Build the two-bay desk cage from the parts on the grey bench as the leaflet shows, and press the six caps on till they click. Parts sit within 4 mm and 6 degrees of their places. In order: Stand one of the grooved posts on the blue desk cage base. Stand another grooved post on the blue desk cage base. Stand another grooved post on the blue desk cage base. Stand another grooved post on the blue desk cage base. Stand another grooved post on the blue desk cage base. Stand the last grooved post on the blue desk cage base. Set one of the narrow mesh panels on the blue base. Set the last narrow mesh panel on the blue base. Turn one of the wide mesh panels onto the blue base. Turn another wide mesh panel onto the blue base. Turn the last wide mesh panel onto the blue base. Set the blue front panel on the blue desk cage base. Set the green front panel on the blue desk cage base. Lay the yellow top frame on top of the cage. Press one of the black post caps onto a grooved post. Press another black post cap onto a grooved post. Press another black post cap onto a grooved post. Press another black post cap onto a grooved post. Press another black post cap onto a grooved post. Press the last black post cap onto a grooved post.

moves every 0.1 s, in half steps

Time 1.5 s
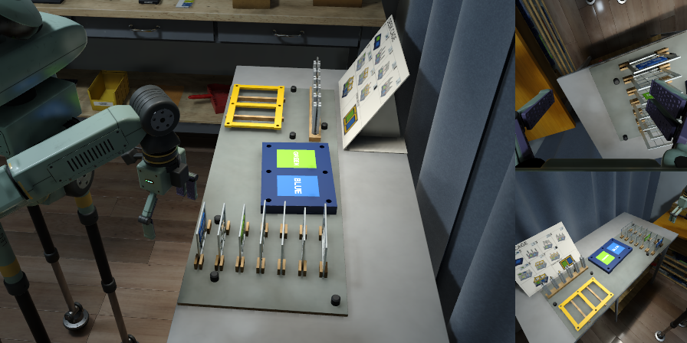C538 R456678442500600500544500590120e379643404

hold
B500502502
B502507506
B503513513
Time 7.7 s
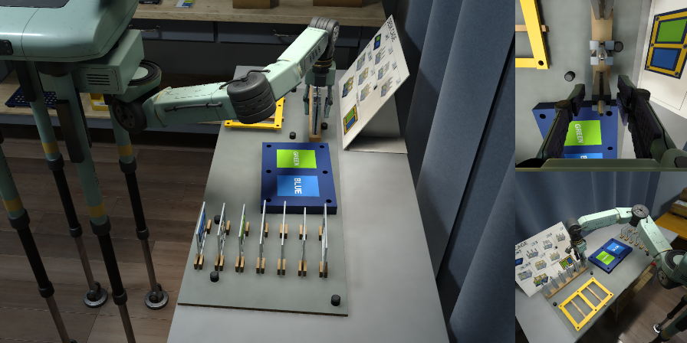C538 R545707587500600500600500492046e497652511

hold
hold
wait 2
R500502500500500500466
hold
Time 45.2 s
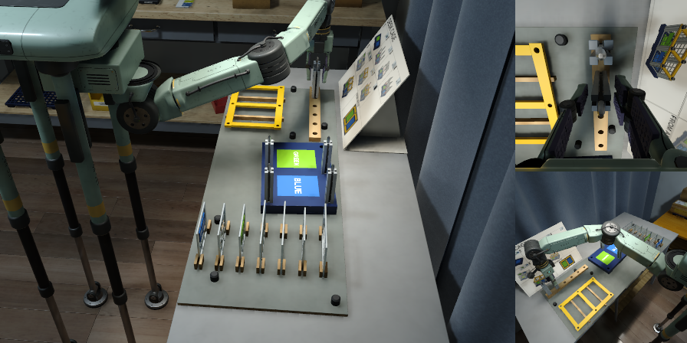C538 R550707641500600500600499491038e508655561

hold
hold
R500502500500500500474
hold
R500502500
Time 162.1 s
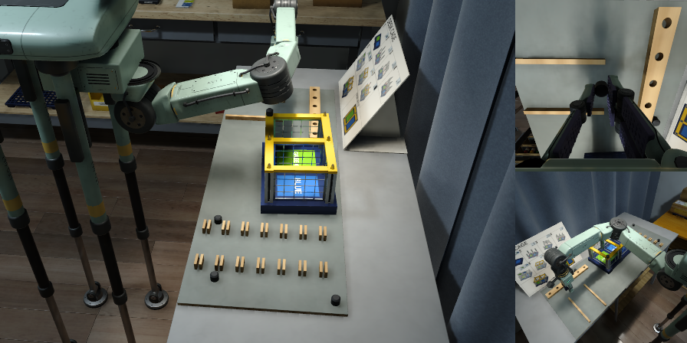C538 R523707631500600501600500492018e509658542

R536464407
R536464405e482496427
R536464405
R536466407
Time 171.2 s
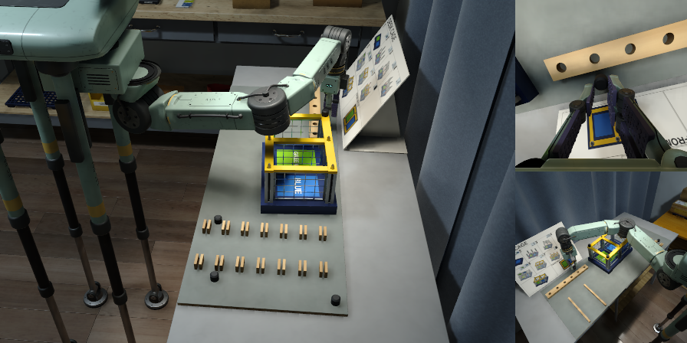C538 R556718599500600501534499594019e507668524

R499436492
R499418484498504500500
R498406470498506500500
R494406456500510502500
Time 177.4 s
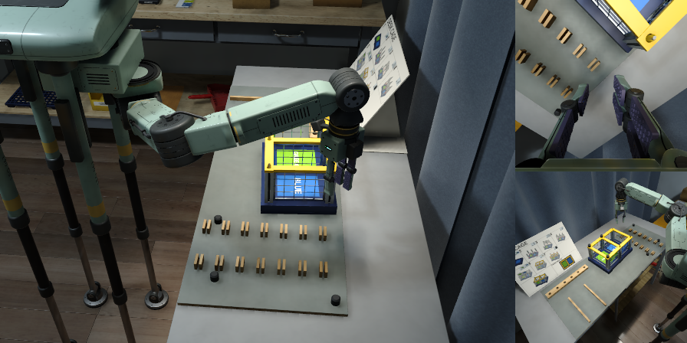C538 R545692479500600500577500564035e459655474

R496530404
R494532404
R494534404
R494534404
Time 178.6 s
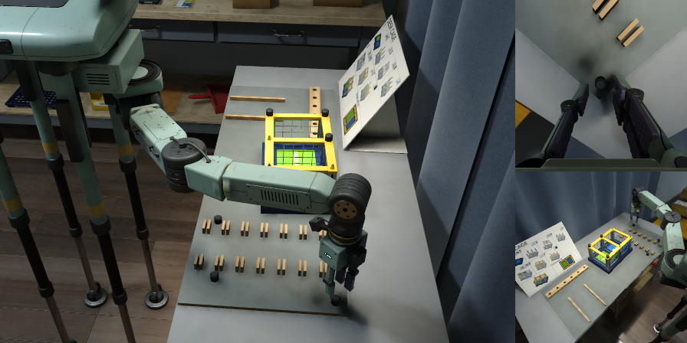C538 R542719431500600500577500564035e462669472

R500516498
hold
hold
hold
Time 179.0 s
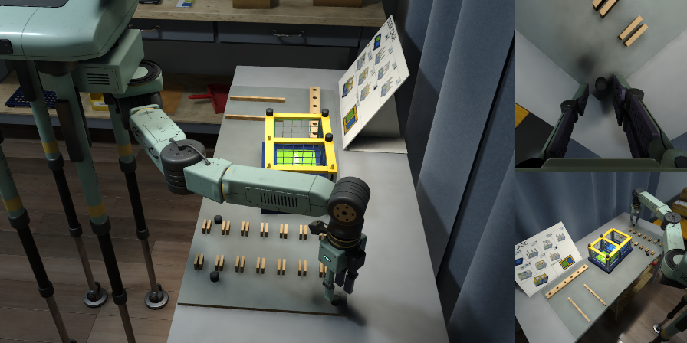C538 R542720431500600500577500564035e462670471

R502514500
R504526498
R502524498
R502516500500500500473
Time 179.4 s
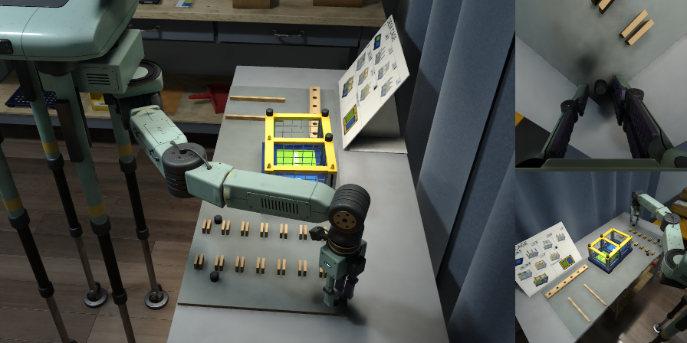C538 R542724430500600500577500564035e462672471

R500508500
R500504500
hold
hold
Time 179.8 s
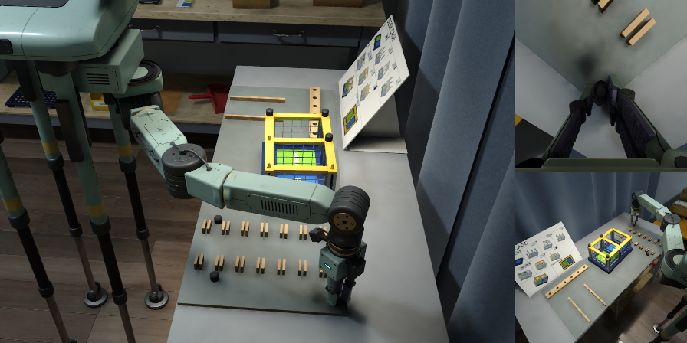C538 R542725430500600500577500564019e462673471

hold
R500490500
R500478500
R500470500
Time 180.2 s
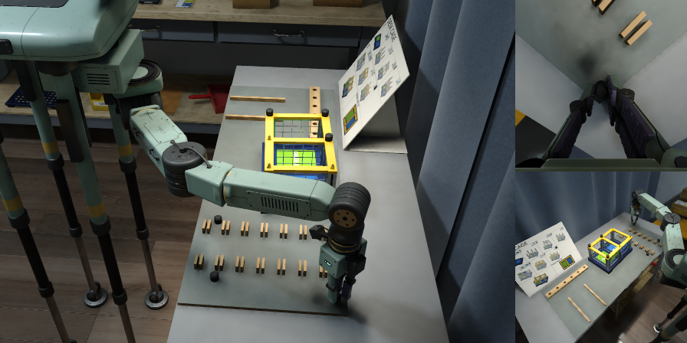C538 R542722430500600500577500564018e462672471

R500472500
R500482500
hold
hold
hold
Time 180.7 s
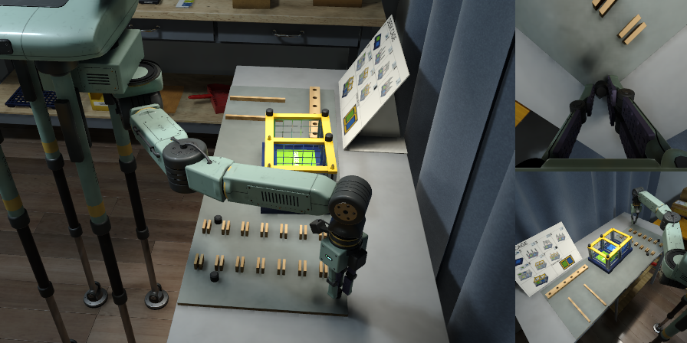C538 R542719430500600500577500564018e463670472

R501490512
R502480526
R502468546
R501460566
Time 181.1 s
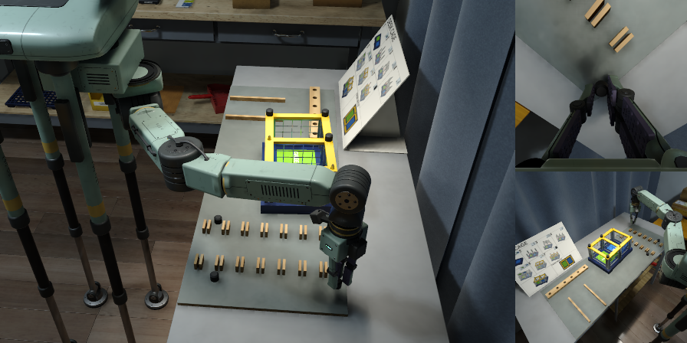C538 R543716434500600499577500564018e460668471

R503454580
R503452588502500502500
R506452592
R506454592
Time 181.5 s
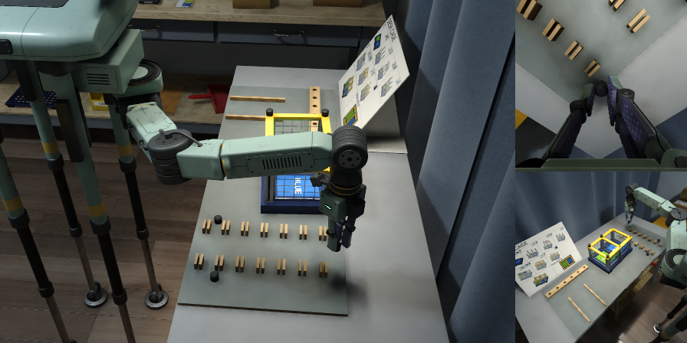C538 R543706452500600499577500564018e457662471

R504454592
R504454594
R506456592
R506458592
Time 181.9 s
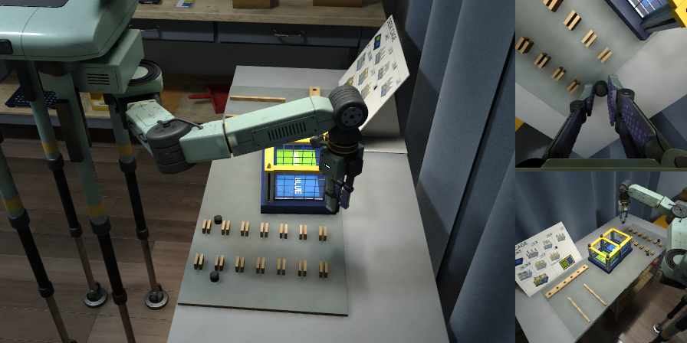C538 R545695475500600499577500564018e457656473

R506460592
R506460594
R503466584
R504476574
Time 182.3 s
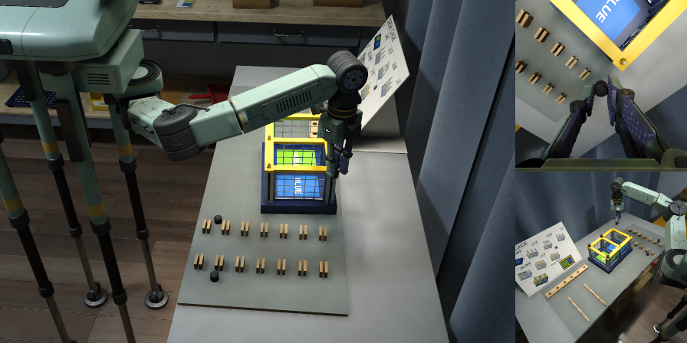C538 R546686495500600499577500564018e461651476

R503486558
R501498542
R502508522
R501512508
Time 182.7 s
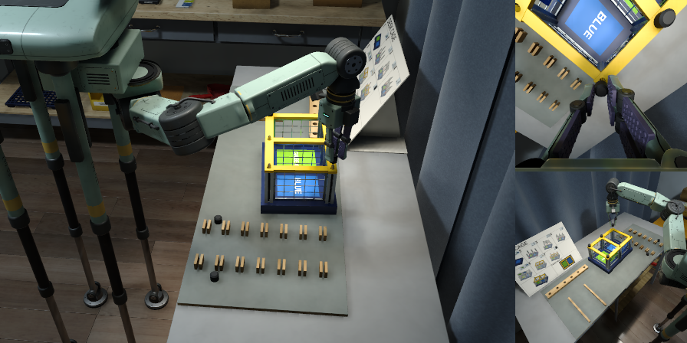C538 R546685504500600500577500564018e464650478

R500510502
hold
hold
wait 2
R500504500
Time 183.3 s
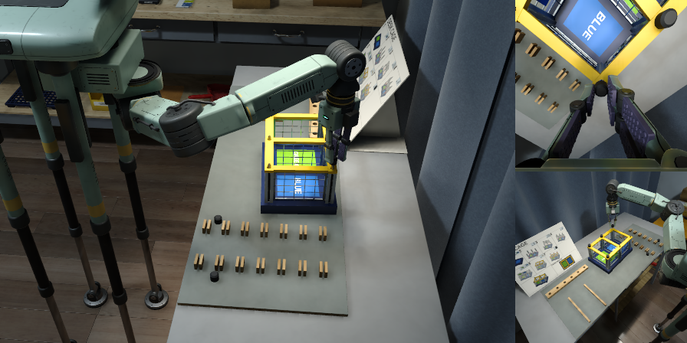C538 R546687505500600500577500564018e464651478

R502508500
R502510500
R500510500
R498510500
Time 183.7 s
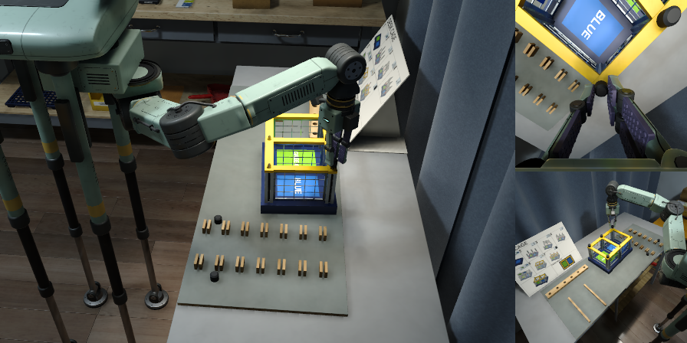C538 R546689505500600500577500564018e464652478

R500510500
R500510500
R500510500
R500510500
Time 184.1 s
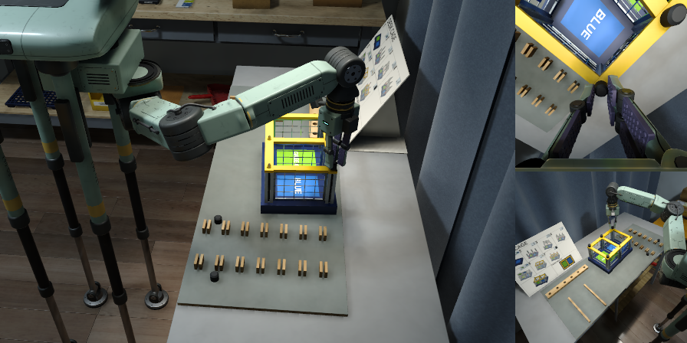C538 R546690505500600500577500564018e464653477

R500514500
R500520500
R500524500
R500526500
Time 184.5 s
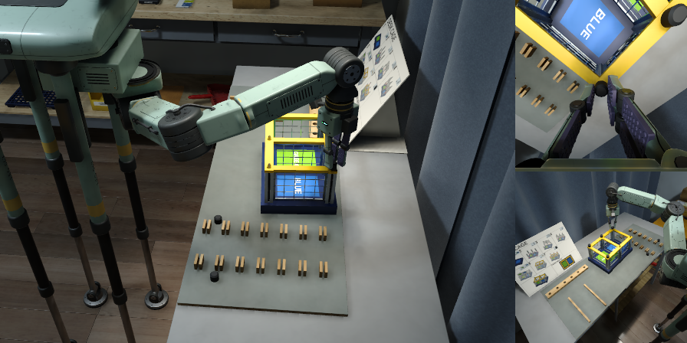C538 R546691505501600500577500564018e463653477

R502528500
R502502498
hold
R500502500500500500500
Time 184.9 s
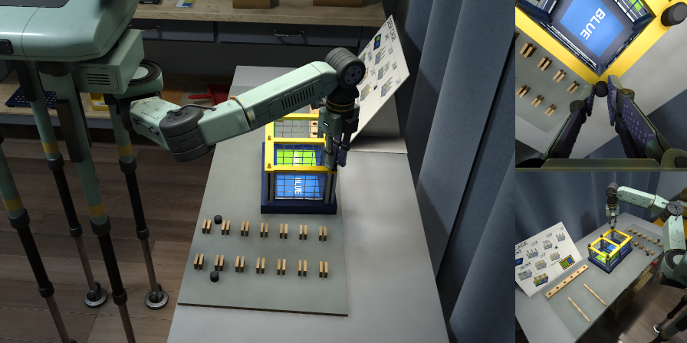C538 R546691505500600500577500564018e464653477

hold
hold
hold
R500502500500500502517
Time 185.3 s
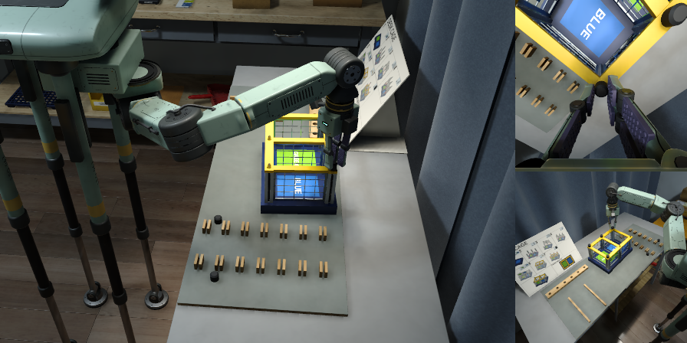C538 R546691505500600500577500564018e463653477

hold
hold
hold
hold
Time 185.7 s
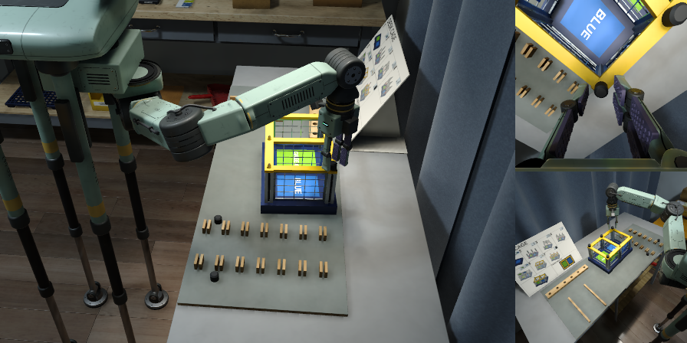C538 R546691505500600500577500564035e464653477

hold
R500492500
R500478500
R496472496500502500500
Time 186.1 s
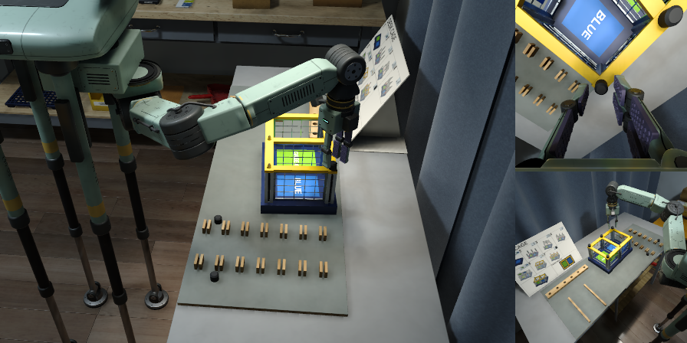C538 R546688505500600500577500564035e464652477

R487474489500506500500
R472486474500516500500
R450498458500528500500
R433510445500536500500
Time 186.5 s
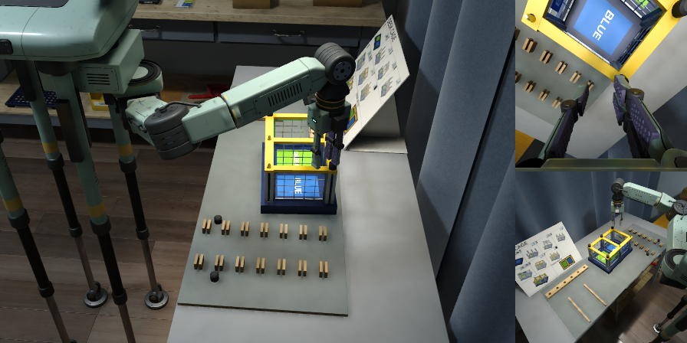C538 R540686499500600500584500554035e457650475

R423518438500540500500
R418522435500542500500
R420524434500542500500
R422526434500542502500
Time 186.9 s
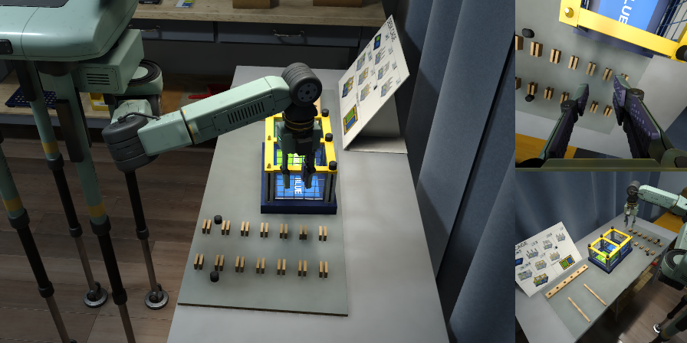C538 R520691484501600500598499522035e437652468

R420528434500542502500
R420528434500542502500
R422528436500542500500
R424530436500542500500
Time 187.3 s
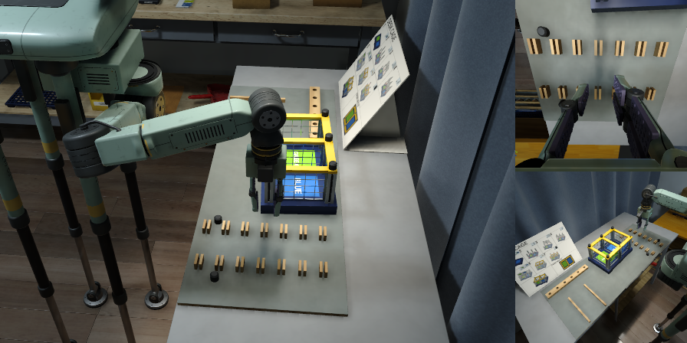C538 R505696471501600499600499493035e417655466

R422532436502542502500
R422536436500540502500
R425540438500540500500
R429546444500538500500
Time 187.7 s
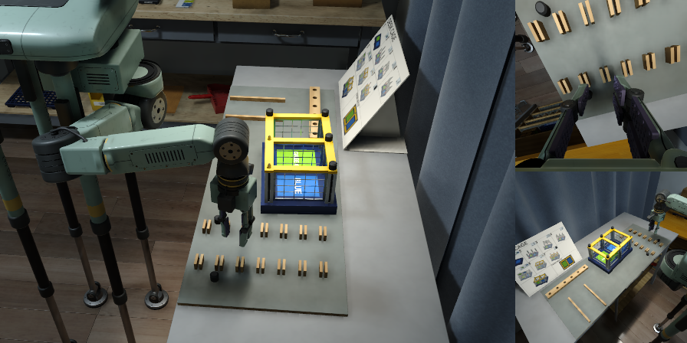C538 R486706455501600500591500459035e399660467

R435552447500534502500
R450552458500526502500
R468550473498518500500
R483542487498508500500
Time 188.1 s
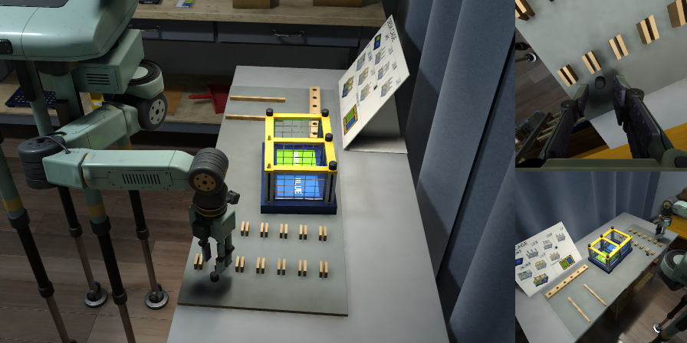C538 R476717448500600500582500443035e390665469

R494530495
R498516498
R500506500500502500500
hold
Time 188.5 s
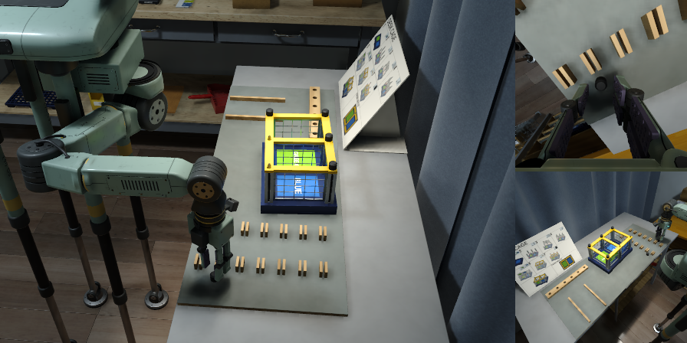C538 R476720447500600500582500443035e389667469

R500498500500500500500
hold
R500506500
R500520500
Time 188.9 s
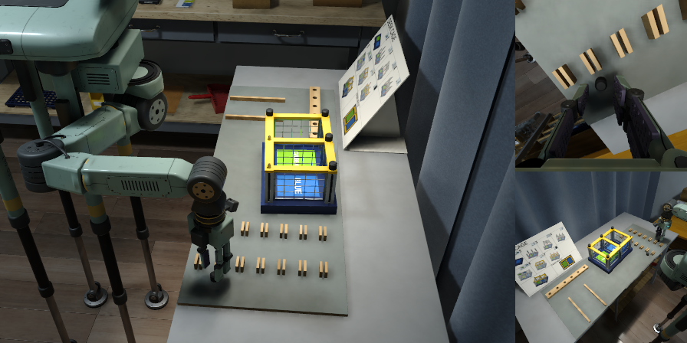C538 R476721447500600500582500443035e389667469

R500526500
R500520498
R500512498500500500473
R500506500
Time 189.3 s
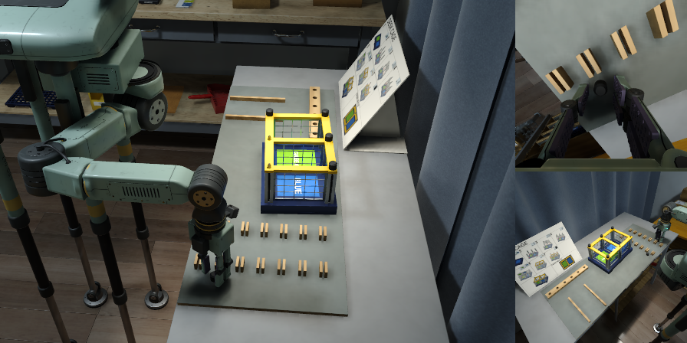C538 R476725447500600500582500443033e388670469

hold
hold
hold
hold
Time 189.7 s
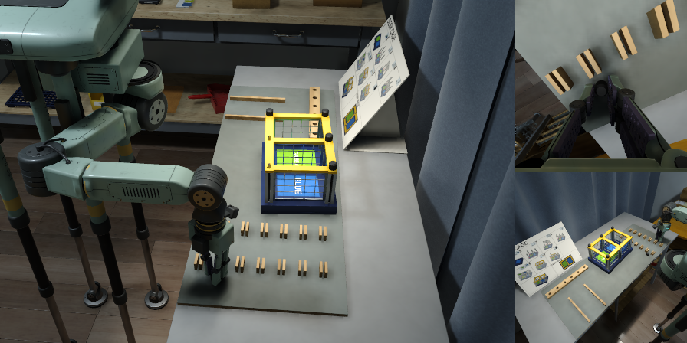C538 R476725447500600500582500443018e388670469

hold
hold
R500490500
R500478500
